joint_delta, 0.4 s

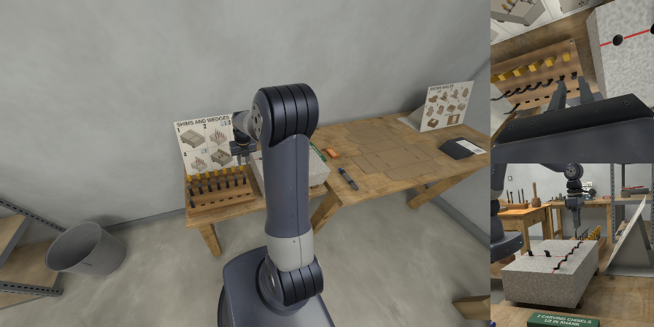R joints 0 35 83 0 62 0, 528 -3 136, 0 0 -100, -1 -100 0, 26. Torso joints 494. Base. Camera 18 132 699, 65 -19 -74, -27 -96 0

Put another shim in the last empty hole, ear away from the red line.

R356478552503470642500 B500500500
